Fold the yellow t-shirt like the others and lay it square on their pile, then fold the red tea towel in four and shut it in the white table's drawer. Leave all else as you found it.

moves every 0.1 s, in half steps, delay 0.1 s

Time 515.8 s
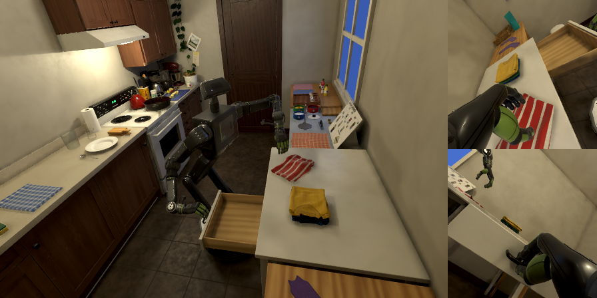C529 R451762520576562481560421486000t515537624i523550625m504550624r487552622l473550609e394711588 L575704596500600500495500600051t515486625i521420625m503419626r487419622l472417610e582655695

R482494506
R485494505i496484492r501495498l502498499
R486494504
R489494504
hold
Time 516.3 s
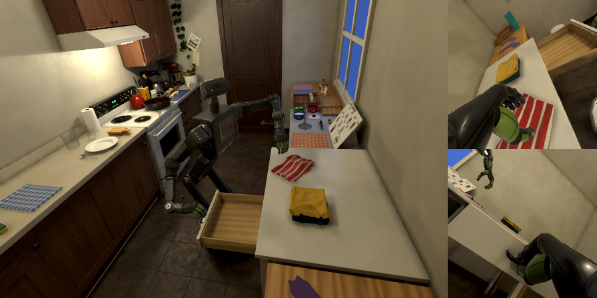C529 R447762521576562481560421486000t515537624i522550625m504551624r487552622l473550609e393710589 L575704596500600500495500600051t515486625i521420625m503419626r487419622l472417610e582655695

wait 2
Rt503517494i499492497m500497499r501497499l501499500
Rt501500500i500499500m500499500r500499500l500499500
Rt500498500i500502500m500502500r500502500l500502500
R499494502t500497500i500506501m500504500r500504500l500504500
Rt500492499i501514499m500511500r499516501l500518501
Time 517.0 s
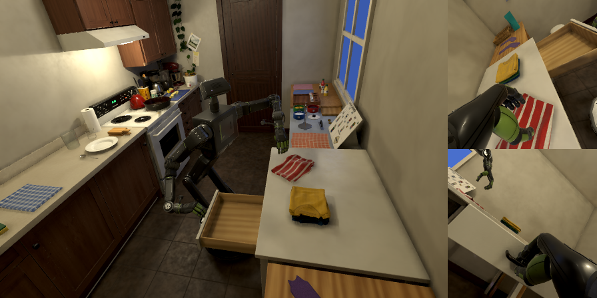C529 R447762521577561481560421486004t515533624i522552626m504552624r487553622l473550609e393710589 L575704596500600500495500600051t515486625i521420625m503419626r487419622l472417610e582655695

Rt500482499i500521500m500522500r500518500l500523501
Rt500481499i499516500m500518501r501513499
Rt500492500i499511500m500512501r501509499l500510499
Rt500500501i499504500l500505499
Rt500504501r500504500
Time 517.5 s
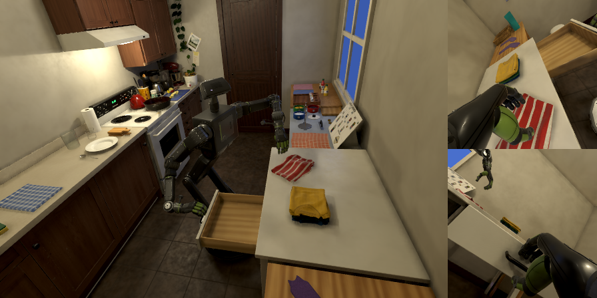C529 R446761521577562481560421486042t515516624i521573626m504573625r487572622l472574610e393709589 L574704596500600500495500600051t515486625i521420625m503419626r487419622l472417610e582655695

R496496502m500501500
R489490504l500501500
R483484504i500501500l500501500
R482482503
R483482504t500499500m500501500r500501500
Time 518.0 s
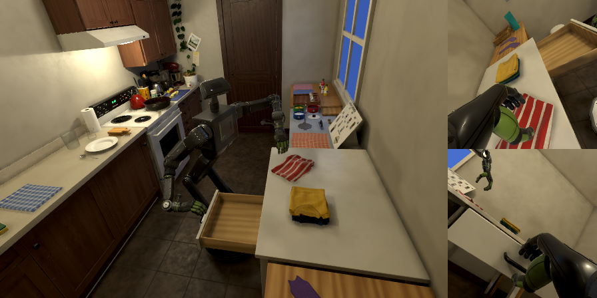C529 R444759522576562481560421485040t515519625i521574626m504574625r487575622l472577609e392708590 L574704596500600500495500600051t515486625i521420625m503419626r487419622l472417610e582655695

R483482504
R487486502
hold
R500498500
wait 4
R501500498
Re495496496
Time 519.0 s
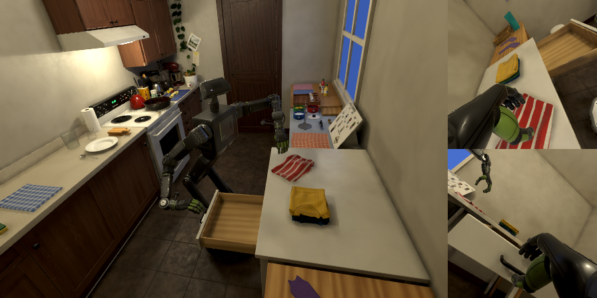C529 R440756523577562481560421485042t515518625i521575626m504575626r487575622l472577609e390706591 L574704596500600500495500600051t515486625i521420625m503419626r487419622l472417610e582655695

hold
hold
hold
R506472500500496506500 L511500512498496499500
R508444499502492513500e484476515 L519500524497492500500m501501500l500501500
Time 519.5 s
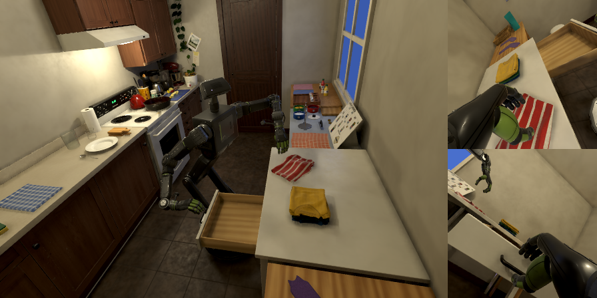C529 R440756523577562481560421485042t515518625i521575626m504575626r487575622l472577609e389705591 L574704596500600500495500600051t515486625i521420625m503419626r487419622l472417610e582655695

R510434501503488515500e486474514 L521500531496490502500
R512438502503488515500e489480509 L521500531497490500500
R514442499503486515500e484478500 L524502528496490499500
R517446499503486515500e482480493 L522502527496490499500r500501500
R520450498501486514500e486486488 L522502527497490500500
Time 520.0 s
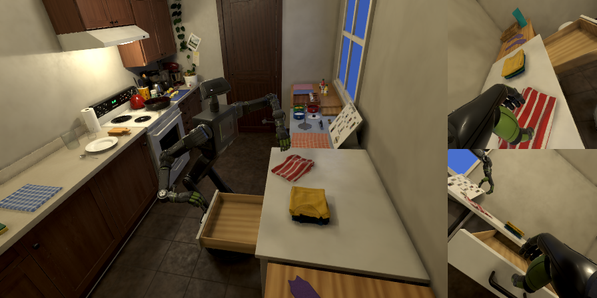C529 R442741523569572490571431490042t515518625i521575626m504575626r487576622l472577609e385699593 L580704604501600496486504599051t515486625i521420625m504420626r487419622l472418610e578655705

R521456500501484514500e493496486 L520502525496490499500
R523464501501482514500e497502479 L520502525496490499500
R524470502501482514500e498506475 L520502525496490499500t500499500i500501500m500501500l500501500
R527476502500482516500e501510472 L520504523496492499500
R533482502499482517500e503516466 L517504523497492500500
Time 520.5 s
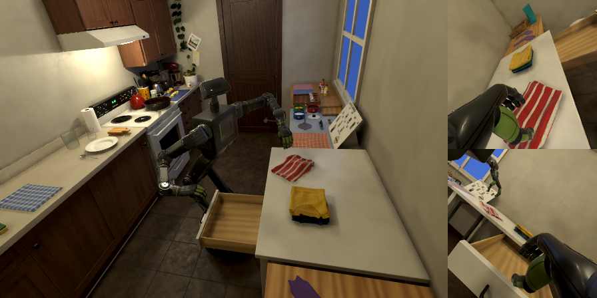C529 R447731523558581501581442502042t515518625i521575626m504575626r487576622l472577609e383697588 L585705611502600492477508597051t515486625i521420625m504420626r487420622l472418610e572656713

R540486505499478517500e505518460 L517504523497492500500
R548486509497476516500e511522454 L517504523496492499500r500501500
R553486511497476516500e517530449 L517504520496492499500
R558490512497474516500e517526441 L516504519496492499500
R561490515496472517500e508510428 L514504517496492499500
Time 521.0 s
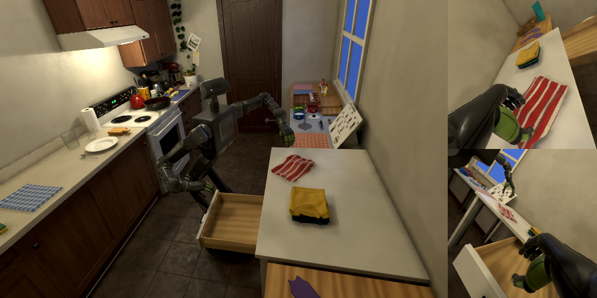C529 R458727525544589510587455520042t515518625i521575626m504575626r487576622l472577609e385703577 L590706617503599489470512595049t515485625i521421626m504421626r487421622l472419610e567656719

R562490516494472516500e505496420 L513504516494492498500
R565490519493472515500 L511506515496494499500
R567490520493472515500 L511504515496494499500t500499500i500501500m500501500r500501500l500501500
R566492522493472515500 L510504513497494497500
R563490525492472512500 L508504512495494496500
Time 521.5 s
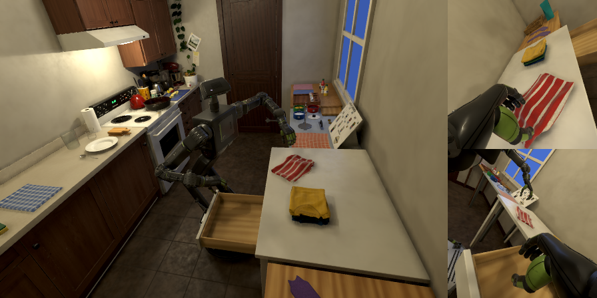C529 R475725530526595514584470545042t515518625i521575626m504575626r487576622l472577609e388703554 L593707621506599485463516592049t515485625i521421626m504421626r487421622l472419610e563657724

R557488525492472512500 L505504510494494498500
R555488525490474512500 L503504508496494499500
R552486528490474512500 L503504508496496499500
R548484530489476509500 L502506507494496498500
R541484529491478508500 L502506507494496498500
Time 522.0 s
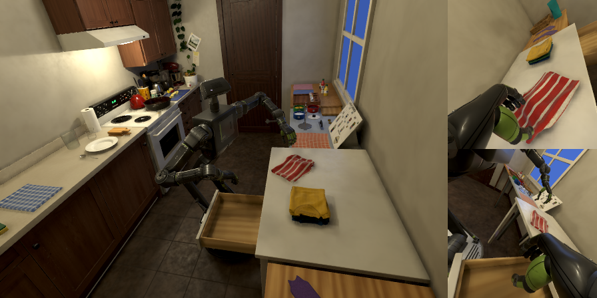C529 R491722537511599510572485568042t515518625i521575626m504575626r487576622l472577609e400694525 L595709624509598481459521589048t515485625i521422626m504422626r487422622l472420610e559657727

R535484527491480508500 L500504506496496499500
R533484529491480508500e571500453 L500504506497496497500t500499500i500501500m500501500r500501500l500501500
R535482533492480506500e589546476 L502504504497496497500
R538482538492478506500e604558486 L502504504494496498500t500498500
R542480541489476507500e617546486 L502506507494496498500t500499500
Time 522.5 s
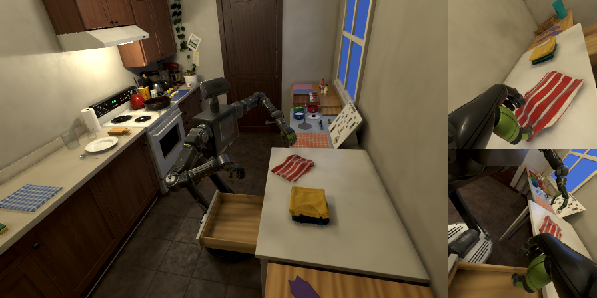C529 R501718546501600502557498582042t515518625i521575626m504575626r487576622l472577609e419691510 L595710625512597477456526586046t515484625i521423626m504423626r487422622l472420610e557657729

R543480542486474507500e626534491 L502508507494496498500
R543482545486472507500 L500508506495496496500
R546486547488472505500 L499506504495496496500i500501500m500501500r500501500l500501500
R548490546487474502500e612492501 L499508504494496498500
R549492544487474502500e603472496 L499508507494496498500t500498500
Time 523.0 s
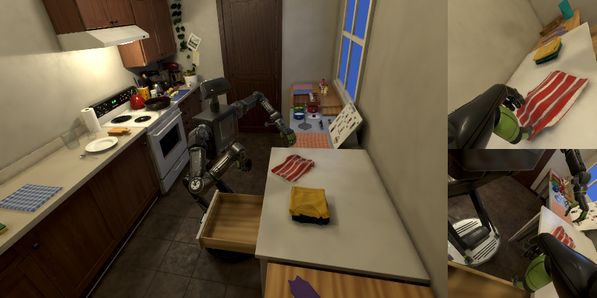C529 R513713557496599489534512593042t515518625i521575626m504575626r487576622l472577609e453700508 L596713627515595473454531583045t515483625i521423626m504423626r487422622l472421610e555656730

R555496547489474504500e605460500 L499508507495496496500t500499500
R563500549490472502500e606470517 L499508504494496495500
R571500553490472499500e607468528 L500508503493496496500
R578502556490472499500e607464538 L499508504494496498500i500501500m500501500l500501500
R581502556490472499500 L499508504495496496500
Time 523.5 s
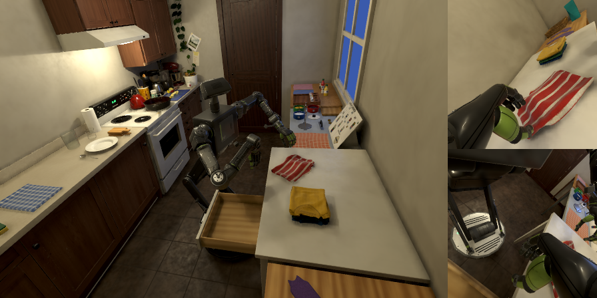C529 R529713570497597476508524597042t515518625i521575626m504575626r487576622l472577609e482692511 L597715628519593468452537579043t515482625i521424626m504424626r487423622l472421610e553657731

R580504557490472499500 L497510503494496495500
R577504555490472497500e586462560 L497510503494498495500
R572504551491472495500e575444551 L497508503494498495500t500499500r500501500
R563504543491472495500e562450550 L497508503493496496500
R553506537491474495500e550470553 L496510502493498496500i500501500
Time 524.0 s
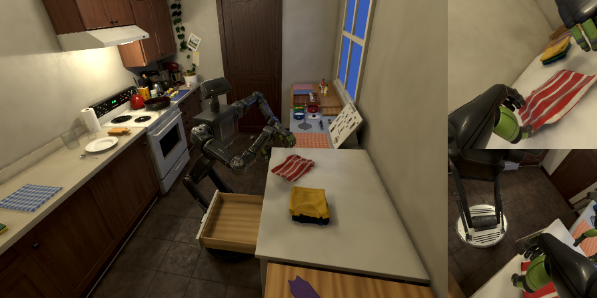C529 R551714586505594466483535592042t515518625i521575626m504575626r487576622l472577609e507681526 L597719629523590464451543576042t515482625i521424626m504425626r487423622l472422609e552657732

R536506528491474495500 L499510502494498495500
R520508520491474495500 L497510500494498495500m500501500r500501500l500501500
R507510511491476495500 L497510500494498495500
R499514504493478496500 L497510500494498495500
R496518502494478495500 L497510500493498496500
